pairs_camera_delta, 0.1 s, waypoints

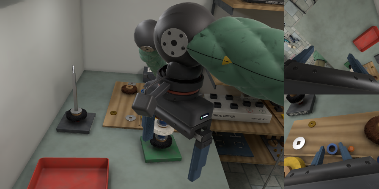R -24 38 1471, -74 63 21, -16 -48 86, 46. L 48 101 452, -6 88 48, -61 -41 68, 110. Base. Camera 777, 6 -88 -48

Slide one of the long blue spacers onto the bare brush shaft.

R: position x=+0 y=+2 z=+2 rotation rx=-0.2 ry=+0.2 rz=-0.4 grip=-40 | L: position x=+0 y=+0 z=+0 rotation rx=+0.0 ry=+0.0 rz=+0.1 | base forward=+0 left=+0 turn_left=+0.0
